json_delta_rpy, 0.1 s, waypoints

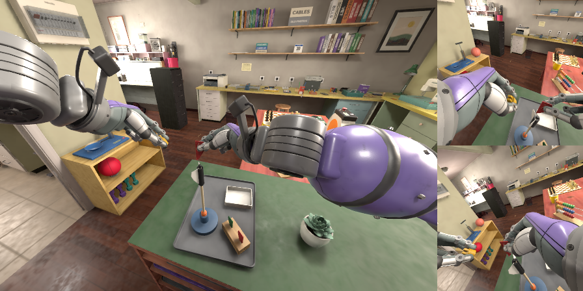R 487 90 1114, 13 83 -55, 99 -15 0, 0, tips 18 42 124, 25 53 125, 9 52 124, -10 43 56. L 466 188 1136, 28 -51 -82, -86 -51 2, 9, tips 16 -33 124, 25 -56 126, 6 -57 125, -11 -43 56. Base. Camera 183 12 1312, 84 11 -53, 13 -99 0

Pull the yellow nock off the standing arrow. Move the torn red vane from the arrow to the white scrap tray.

{"right": {"position": {"x": 0.1, "y": -0.4, "z": 0.0}, "rotation": {"roll": 0.2, "pitch": -0.5, "yaw": -0.1}, "thumb": {"thumb_x": 3.4, "thumb_y": 27.1, "thumb_z": -13.0}, "index": {"index_x": -4.9, "index_y": -12.4, "index_z": -6.4}, "middle": {"middle_x": -3.5, "middle_y": -13.3, "middle_z": -7.9}, "ring": {"ring_x": 0.0, "ring_y": 0.0, "ring_z": -0.1}}, "left": {"position": {"x": 0.6, "y": 0.3, "z": 0.8}, "rotation": {"roll": 0.1, "pitch": 0.1, "yaw": 0.0}, "grip": 0.00, "thumb": {"thumb_x": 1.9, "thumb_y": -18.5, "thumb_z": -6.2}, "index": {"index_x": -3.3, "index_y": 12.0, "index_z": -4.8}, "middle": {"middle_x": -0.1, "middle_y": 7.4, "middle_z": -3.2}, "ring": {"ring_x": 0.0, "ring_y": -0.1, "ring_z": 0.0}}, "base": {"forward": 0.5, "left": 0.7, "turn_left": 0.0}}
